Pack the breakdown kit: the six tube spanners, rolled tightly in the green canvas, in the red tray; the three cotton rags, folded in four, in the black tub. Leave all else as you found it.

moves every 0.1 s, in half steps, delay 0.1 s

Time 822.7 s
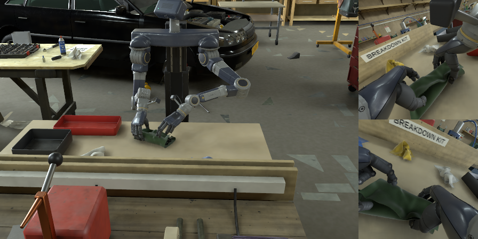C525 R452733676522597488454499411049t515514624i521578625m504578625r487572622l472574609e434723772 L478726670459591496555528578054t516478624i521409626m504409625r490460566l478461559e587681718

L500498503497500500500
hold
hold
Li500506500m500507500
Li500512500m500510500
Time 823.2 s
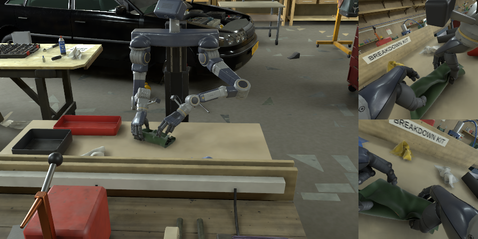C525 R452733676522597488454499411049t515514624i521578625m504578625r487572622l472574609e434723772 L478725670459591495555529578054t516478624i521409626m504409625r490460566l478461559e588682719

Li500512500m500509500
Li500511500m500509500
Li500508500m500509500
Lm500507500
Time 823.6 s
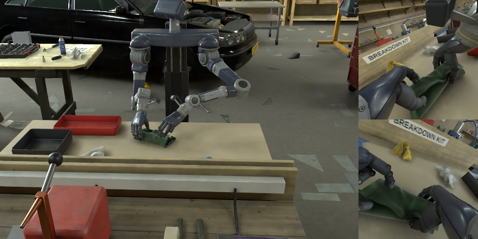C525 R452733676522597488454499411049t515514624i521578625m504578625r487572622l472574609e434723772 L478725670459591495555529578040t516478624i521424626m504422626r490460566l478461559e588682719

Lm500504500
hold
hold
hold
L500498506500496497500e497498497
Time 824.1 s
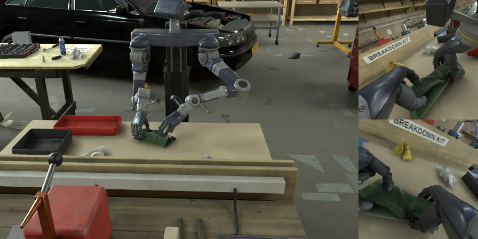C525 R452733676522597488454499411049t515514624i521578625m504578625r487572622l472574609e434723772 L478725670459591495555529578036t516478624i521428626m504427625r490460566l478461559e588682719

L499498507501494493500e493504496
L498498509501492490500
L499498510502490489500
L499498510501488487500
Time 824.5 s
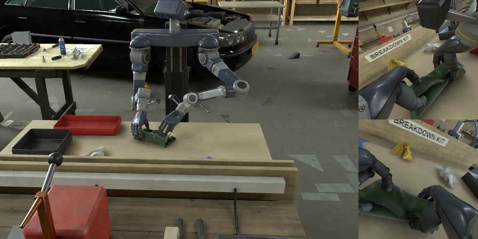C525 R452733676522597488454500411049t515514624i521578625m504578625r487572622l472574609e434723772 L478725671466594494552524582036t516478624i521428626m504427625r490460566l478461559e585683718

L499500510501490487500
L500500508504492487500
L500500506504492487500
L499502504502494489500
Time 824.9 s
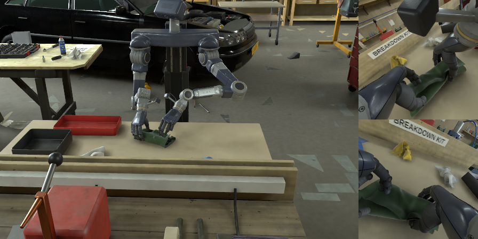C525 R452733676522597488454499411049t515514624i521578625m504578625r487572622l472574609e434723772 L478726673476597494548517586036t516478624i521428626m504427626r490460566l478461559e581683715

L499502504501498493500
hold
hold
hold
hold
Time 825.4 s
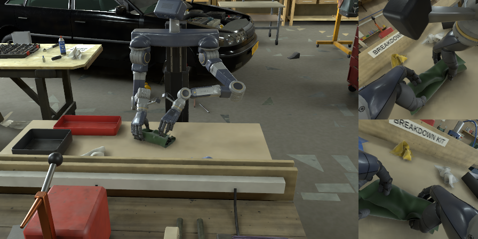C525 R452733676522597488454499411049t515514624i521578625m504578625r487572622l472574609e434723772 L478726673478597494548516586036t516478624i521428626m504427626r490460566l478461559e580683714

L501500501494500503500
L501502501490500507500
L502504504489502512500
L503504506486502515500
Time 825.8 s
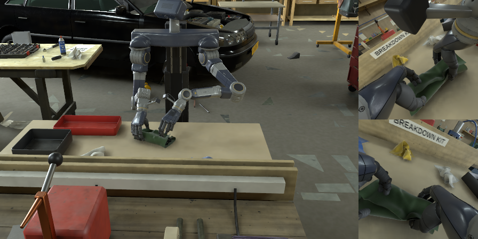C525 R452733676522597488454500411049t515514624i521578625m504578625r487572622l472574609e434723772 L478727672473596489548523585036t516478624i521428626m504427625r490460566l478461559e582686718

L503504506484502515500
L502502504485502513500e513530536
L500502503491502510500
L500502503495500506500
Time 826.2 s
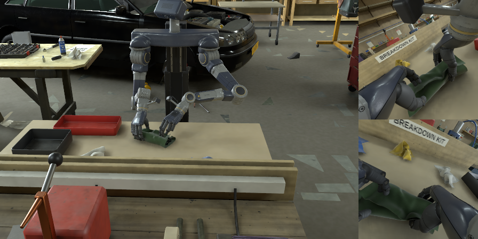C525 R452733676522597488454499411049t515514624i521578625m504578625r487572622l472574609e434723772 L478727673464591480546536581036t516478624i521428626m504427626r490460566l478461559e585693726

L500502503497500503500
hold
hold
hold
L499496499501500501500t500496500i494502500m501522482
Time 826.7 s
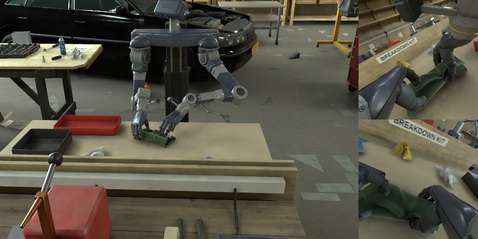C525 R452733676522597488454499411049t515514624i521578625m504578625r487572622l472574609e434723772 L478728673463590479546537581036t516478624i521428626m504427626r490460566l478461559e585694727

L498494496504500501500m502529450
L497496494506500500500t499496500i495503500m501522453
L496496496507500498500t499496500i498506500
L497494494507500495500t500496500i500506500
